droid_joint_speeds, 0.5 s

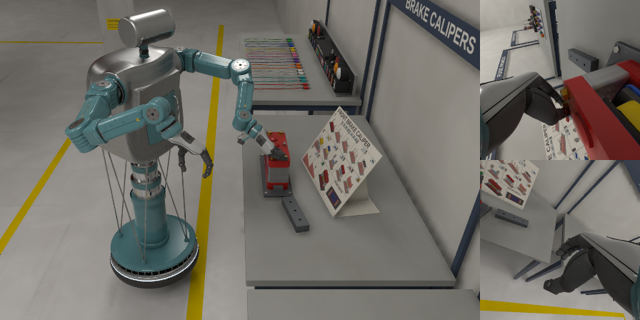R joints 93 62 -60 86 78 -79 11, 577 -392 319, 0 0 -100, 98 17 0, 59, tips 15 10 125, 24 84 125, 6 84 125. L joints 96 12 -111 78 21 -58 31, 686 66 162, 65 53 -54, -63 78 0, 2, tips 16 -34 123, 16 -59 125, 6 -44 68. Torso joints 299. Base. Camera 1256 -1327 1074, -41 74 -53, 87 49 1

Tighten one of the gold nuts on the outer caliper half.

[0.00, 0.00, 0.00, 0.00, 0.00, 0.00, 0.00, 0.39, 0.000, 0.000, 0.000, 0.000, 0.000, 0.000, 0.000, 0.000, 0.000, 0.04, 0.31, -0.04, 0.17, -0.16, 0.67, -0.20, 1.00, 0.000, -0.001, 0.003, 0.000, 0.000, 0.000, 0.000, -0.002, -0.009, 0.000, 0.000, 0.000, 0.000]
